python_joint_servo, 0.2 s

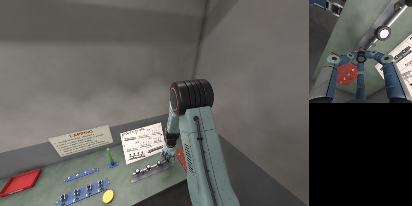R joints 32 27 126 10 21 -29, 313 -209 104, 0 0 -100, 98 -22 0, 21, tips 0 -17 146, 18 10 146, -16 10 146. Torso joints 288. Base. Camera 41 152 800, 67 -56 -49, -64 -77 0
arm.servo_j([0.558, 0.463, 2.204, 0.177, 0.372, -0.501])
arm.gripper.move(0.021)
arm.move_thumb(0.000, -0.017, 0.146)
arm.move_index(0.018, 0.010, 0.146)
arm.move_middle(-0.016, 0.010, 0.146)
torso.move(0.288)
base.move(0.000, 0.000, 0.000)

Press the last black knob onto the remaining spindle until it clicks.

arm.servo_j([0.556, 0.491, 2.200, 0.187, 0.350, -0.511])
arm.gripper.move(0.006)
arm.move_thumb(0.000, 0.003, 0.135)
arm.move_index(-0.009, -0.005, 0.128)
arm.move_middle(0.010, -0.004, 0.128)
